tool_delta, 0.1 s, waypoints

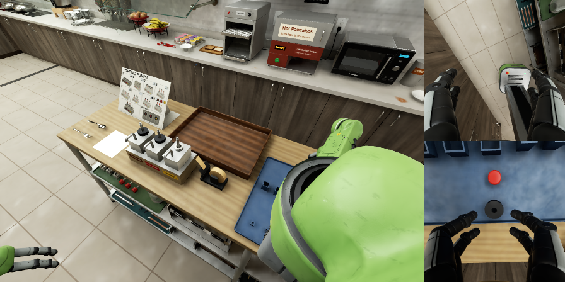R 492 702 508, 0 100 0, -87 0 50, 58, tips 18 -37 146, 18 37 146, -18 37 147, -18 -37 146. L -512 607 93, 0 100 0, 82 0 57, 126, tips 18 74 147, 18 -74 147, -18 -74 147, -18 74 147. Base. Head -35 45. Camera 797, 0 71 71, 100 0 0

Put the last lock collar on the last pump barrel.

R500500530500500500501t500500500i500500500m500501500r500500500 L500500500500500500500 B501500500 E501500
